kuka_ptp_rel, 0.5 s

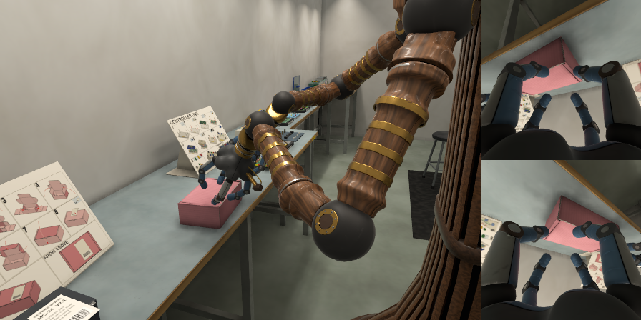R joints 56 62 -109 124 27 -70 0, 646 -97 946, 55 21 -81, 13 93 33, 71, tips 0 -45 179, 45 0 179, 0 45 179, -46 0 179. L joints 67 36 -102 125 16 -81 -20, 638 109 931, 57 -16 -81, -20 92 -33, 72, tips 0 47 179, 45 0 179, 0 -45 179, -45 0 179. Torso joints 433. Base. Camera 179 1040 1362, 36 -88 -31, -93 -36 -4

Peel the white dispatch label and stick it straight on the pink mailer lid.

R: PTP_REL {A1 0.00, A2 -0.02, A3 -0.06, A4 -0.05, A5 -0.08, A6 0.07, A7 0.02}
R: GRIP(71.3)
L: PTP_REL {A1 -1.00, A2 0.26, A3 1.47, A4 0.98, A5 0.65, A6 -1.53, A7 0.12}
L: GRIP(71.4)
SET_torso({t1 1.3})
